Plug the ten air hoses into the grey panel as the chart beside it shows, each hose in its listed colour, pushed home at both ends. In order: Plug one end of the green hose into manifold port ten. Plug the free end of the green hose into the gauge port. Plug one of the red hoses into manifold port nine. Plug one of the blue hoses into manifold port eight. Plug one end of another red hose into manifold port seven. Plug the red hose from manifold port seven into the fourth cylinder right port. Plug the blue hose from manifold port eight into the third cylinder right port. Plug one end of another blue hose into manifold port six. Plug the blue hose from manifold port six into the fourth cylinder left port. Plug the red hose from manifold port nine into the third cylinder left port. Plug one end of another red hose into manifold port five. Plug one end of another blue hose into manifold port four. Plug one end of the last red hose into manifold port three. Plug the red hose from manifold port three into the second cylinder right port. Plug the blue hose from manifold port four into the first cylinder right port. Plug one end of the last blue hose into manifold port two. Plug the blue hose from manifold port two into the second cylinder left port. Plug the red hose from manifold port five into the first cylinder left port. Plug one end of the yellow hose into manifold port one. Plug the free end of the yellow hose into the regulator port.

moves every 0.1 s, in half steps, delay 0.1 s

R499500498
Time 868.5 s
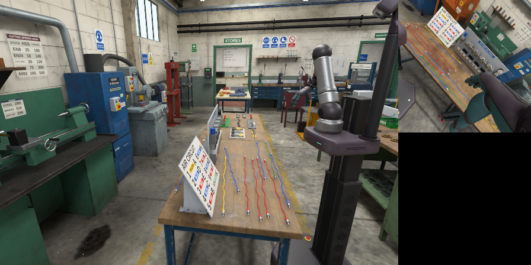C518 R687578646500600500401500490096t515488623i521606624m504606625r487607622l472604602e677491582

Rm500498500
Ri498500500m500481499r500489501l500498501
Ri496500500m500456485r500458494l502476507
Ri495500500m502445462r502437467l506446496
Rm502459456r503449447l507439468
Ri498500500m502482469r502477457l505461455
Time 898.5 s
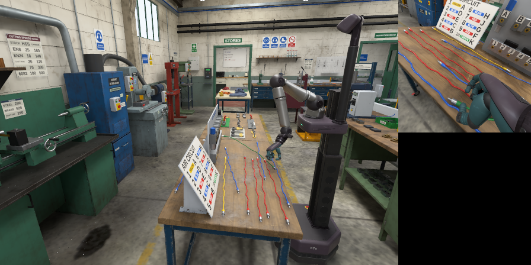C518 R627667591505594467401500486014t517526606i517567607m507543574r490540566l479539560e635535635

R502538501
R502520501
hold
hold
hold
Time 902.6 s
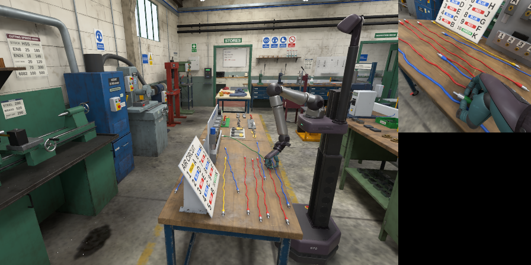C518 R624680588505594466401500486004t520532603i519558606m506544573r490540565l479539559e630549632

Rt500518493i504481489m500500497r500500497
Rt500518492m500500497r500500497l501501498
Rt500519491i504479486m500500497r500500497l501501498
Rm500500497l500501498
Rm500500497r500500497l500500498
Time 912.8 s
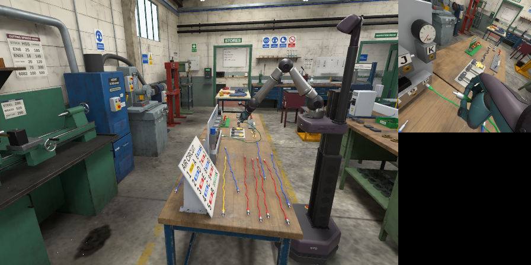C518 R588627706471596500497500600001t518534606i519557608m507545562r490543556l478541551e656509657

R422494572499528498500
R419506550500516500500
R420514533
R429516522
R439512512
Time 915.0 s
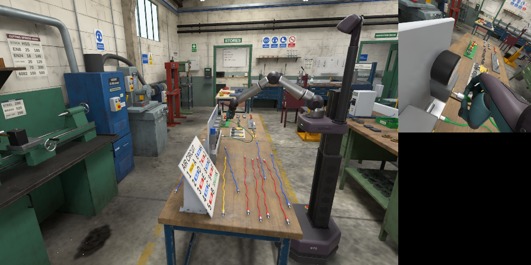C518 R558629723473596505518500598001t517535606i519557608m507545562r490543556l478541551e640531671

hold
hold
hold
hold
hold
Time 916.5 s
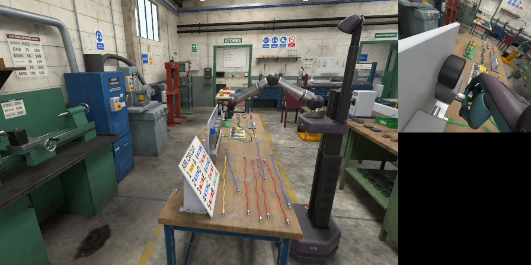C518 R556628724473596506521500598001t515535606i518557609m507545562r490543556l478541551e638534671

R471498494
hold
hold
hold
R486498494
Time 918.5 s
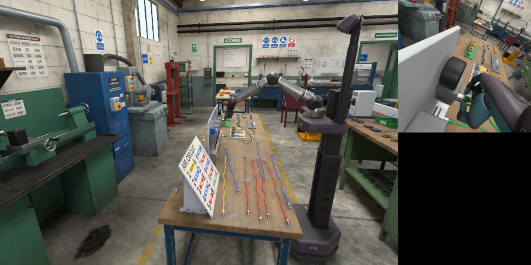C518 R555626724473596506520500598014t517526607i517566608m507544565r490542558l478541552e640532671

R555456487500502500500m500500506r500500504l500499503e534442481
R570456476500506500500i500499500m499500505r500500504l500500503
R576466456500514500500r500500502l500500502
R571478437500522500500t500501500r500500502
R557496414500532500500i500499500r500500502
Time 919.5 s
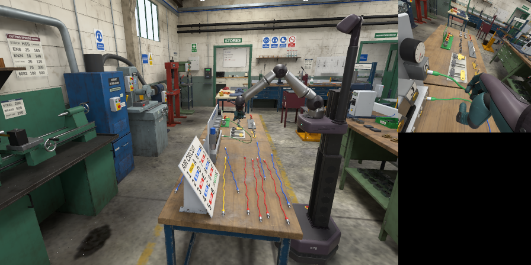C518 R576622698474596515551500586014t517526607i517568608m506543574r490540566l479540559e646518656

R531552384502550499500
R531554384500550500500
R531554384500548500500
R531552384501548502500e467552474
R531552384501548502500e465558496
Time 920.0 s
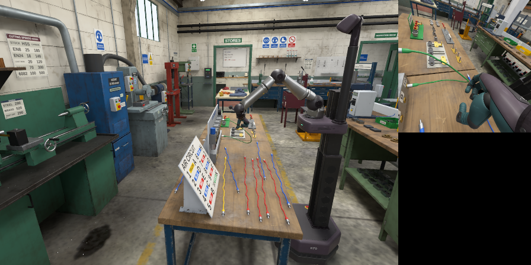C518 R582633674481595524578500562014t517527607i517568608m506543574r490540566l479539560e639526645

R531552384501548502500e464564513
R530552386500550500500e463570516
R530552386500548500500e465572509
R530552386500550500500e466578504
R530552386502548499500e470582503
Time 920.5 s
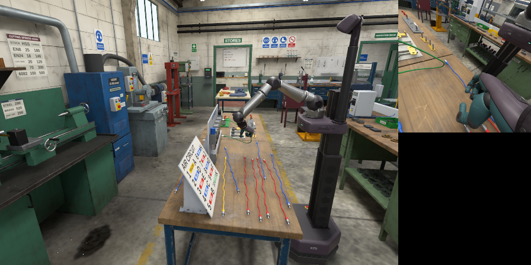C518 R588643652489595530594500535014t517527607i517568608m506543574r490540566l479539560e632539645

R531552388502548499500e473584500
R531552388502548501500e475586499
R529554395501546502500e479584500
R527558404501542502500e484582495
R521566425500534500500e489582491
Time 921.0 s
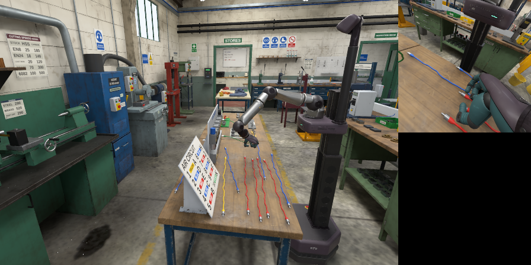C518 R594655626501594534600500498014t517527607i517568608m506543574r490540566l479539560e627555645

R515572447500524500500e490588495
R510574470
R507572488498506501500
R503556497
R502540501
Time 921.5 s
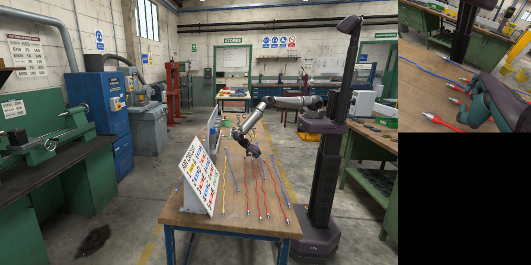C518 R597670617506594534599499484014t517527607i517568608m506543574r490540566l479539560e625572643

hold
R503508503
R502502501
hold
hold
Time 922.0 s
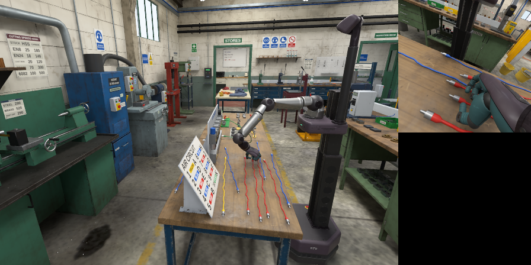C518 R597674617506594534599500484014t517527607i517568608m506543574r490540566l479539560e625576642

hold
R504504505t500502499i500498499
R505510509t501507497i501493497m500500498r500500498l500501498
R506520513t501503499i501497499m501500500r500501500l501500500
R506524513t501507498i501493498m500500498r500500498l501501498
R505528509t500499501i500499501m500500501r500500501l500500501
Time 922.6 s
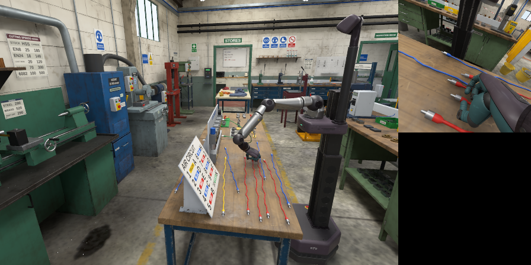C518 R597676618506594534599500484007t518531605i518563606m506543573r490540565l479539559e625577643

R504526505t500504499i500495499m500500499r500500498l500500499
R502522501t499496502i499504502m500500502r500500502l500500501
R502516501t500497501r500500501l500500501
Rt500496502i499505502
Rt500496502
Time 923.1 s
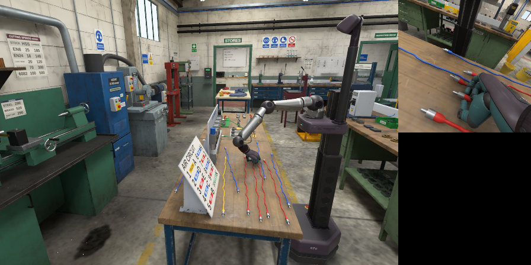C518 R597680618506594533599499484005t518532605i518562607m506543574r490540566l479539559e625581642

Rt500495502i499504502
Rt499495503i499505502
Rt499495503
Rt499495503
Ri499504502
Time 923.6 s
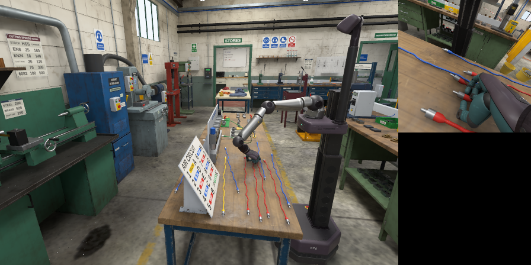C518 R597680618506594533599499484007t518531605i518564607m506543574r490540566l478539560e625581642

Rt499494503
Rt499497502i499501501
Rt499501500i500498499m500500498r500500499l501500499
Rt500508498i501492497m500500497r500500497l501500497
Rt501515494i503485493m500500497
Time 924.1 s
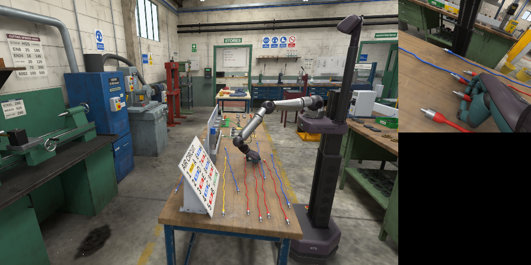C518 R597680618506594533599499484007t518531605i518564606m506543573r490540565l479539559e625581642

Rt502519492i504482491m500500497r500500497l500500497
Ri503484492m500500497r500500497l500500498
R505506503t501517492m500500497l500500498
Ri503484492m500500497r500500497l501501498
Rt501517491m500500497l501501498
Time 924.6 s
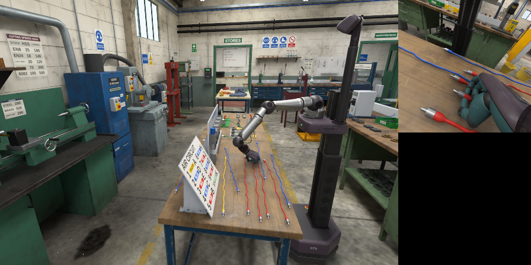C518 R597680618506594533599500484000t519536604i519559605m506543568r490540561l479539555e625581642

Ri503483491m500500497r500501497l500501498
R505508503
Rt501518490m500501498l500501498
Rm500501498r499501498
hold
hold
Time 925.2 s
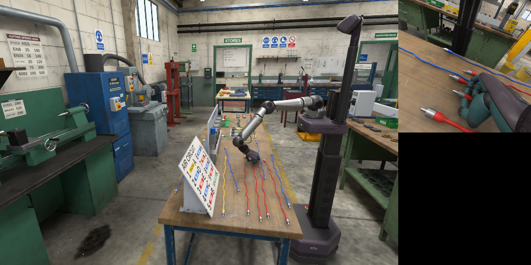C518 R597680618506594533599500483000t519536604i519559606m506544564r490541557l479541552e625581642

R505498503i503482490m500501499r500502499l500500499
R506486505500498500500
R504462507500496500500
R502438512501494502500t502517490i504483490
R497416524501488502500t502513493i503487493m500500499l500501500
R493410540500478500500t501509496i502491496r500501499l500501499
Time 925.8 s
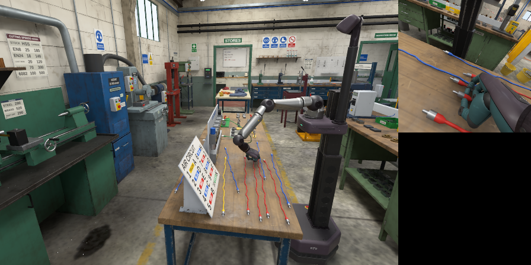C518 R597676619505594533599500485000t518536605i518559607m506545562r490543556l478541550e625577644

R488414558500468500500t501508496l500501500
R485424574502460499500
R483442582502454499500m500500501r500499500l500500501
R483458587502452499500
R483476587502452499500t501510495i501490495
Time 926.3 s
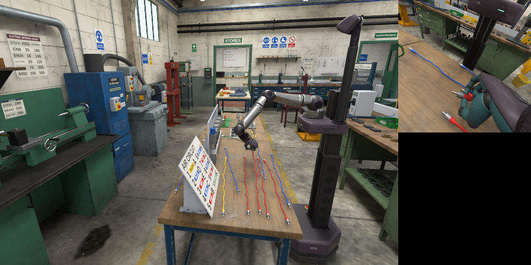C518 R594659630497594534600500508001t518536605i519559607m506545562r490544555l478543550e626561650

R481488587502452499500t501509496i501491496e509464522
R481496587502452499500
R481498587500450500500
R483498589500450500500t501511495i501489494
R481498589500452500500t501509496i501491495
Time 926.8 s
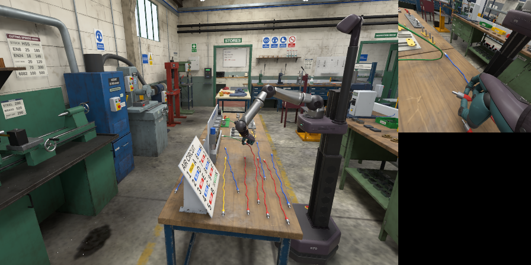C518 R589657648486594532591500542001t518536606i519559608m506545562r490543555l478542551e628553656

R481498589501452502500t501510495i502490495
R481498589501452502500t501509495i502491495
R483498589501450502500t501511494i502489494
R483498589500450500500t501510495i502490494
R481498589502452499500t501512494i502488493
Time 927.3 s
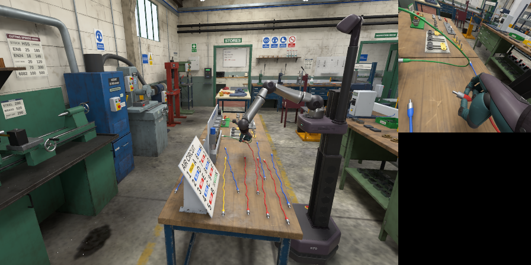C518 R584657666475594524571500571001t518536606i518559608m506545562r490543555l478542551e631546665

R481500589502452499500t502514492i503486492
R481504589501452502500t501512494i502488494
R481510587501452502500t502514492i503487492
R478516586501452502500t502516491i503485491
R473522582500456500500t502518489i504483489
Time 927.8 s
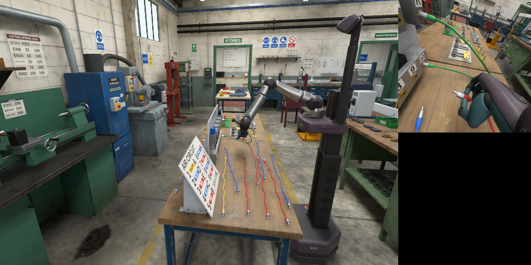C518 R580657684468594515542500591001t518536606i518558607m506545562r490543555l478542551e636541674

R461528572500462500500t502520488i504482488
R449530559500472500500
R436530543501482502500
R427526529
R431520519
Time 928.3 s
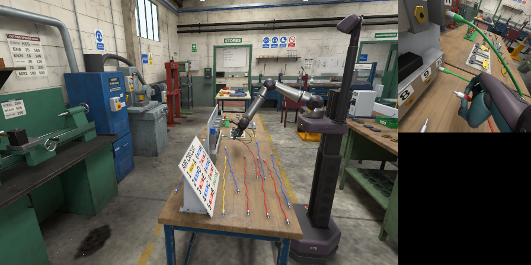C518 R570663698466594506518500598000t518536606i518558607m506545562r490543555l478542551e637545681

R441512512
R456506507
R472502504t503518489i504483489
Rt502516491i503485490
Rt501511494i502488493m500500499r499501500l501500499
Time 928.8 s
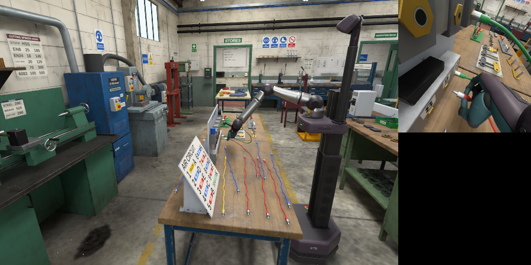C518 R558666701465594506517500599000t518536606i518558607m506545562r490543555l478542551e634554680

R500498500t501508496i502491495
hold
hold
hold
hold
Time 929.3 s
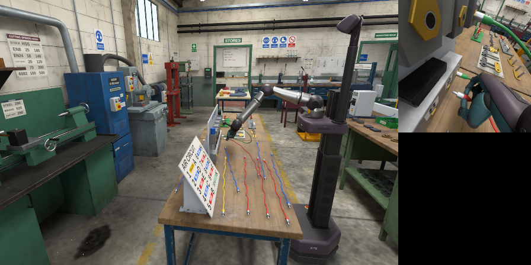C518 R558666701465593506517500599001t518535606i519558607m506545562r489544555l478542550e634555680

hold
R498496501500502500500
R494494502500504500500
R490494501500506500500
R490494501500506500500
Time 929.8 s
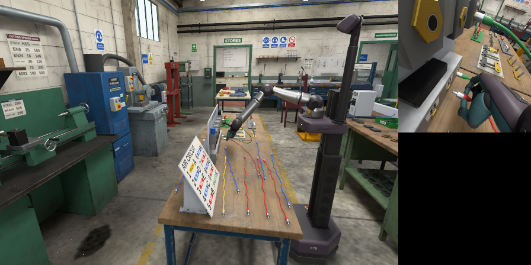C518 R557666701465593507518500598001t518535606i519558607m506545562r489544555l478542550e633555680

R488494502
R490494503501502502500
R490492503500502506500
R494492500500500508500
R494490500501500510500
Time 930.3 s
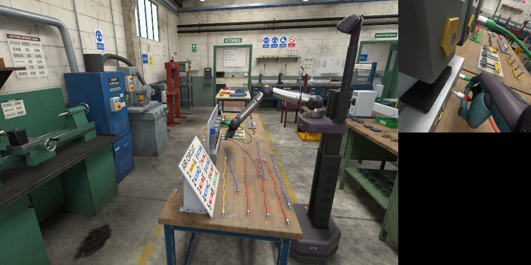C518 R554665702464593508520500598001t518535606i519558607m506545562r489544555l478542550e633557679

R494490500502500508500
R496492499502500506500t501511494i501489494m500500501l500499501
Rt502513493i502487492
Rt502515491i503486491
Rt503517490i504484490r500499500
